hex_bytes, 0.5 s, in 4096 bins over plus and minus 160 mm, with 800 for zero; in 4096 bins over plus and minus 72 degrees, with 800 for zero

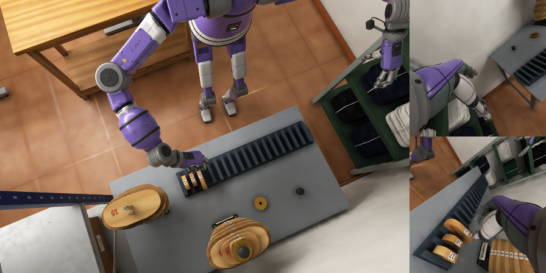R -33 1047 119, 16 90 -41, 91 2 41, 25, tips 15 27 125, 23 67 125, 6 67 125, -10 40 66. L 609 864 451, 0 100 0, -28 0 96, 96, tips 15 12 123, 21 -106 124, 4 -106 125, -13 -107 122. Base. Camera 1187, 0 97 23, 100 0 0

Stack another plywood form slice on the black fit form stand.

80A8168BB7F581681FBB8800800800800800800800800800800800800800800800800800800000800800800800800800800800800800800800800800800
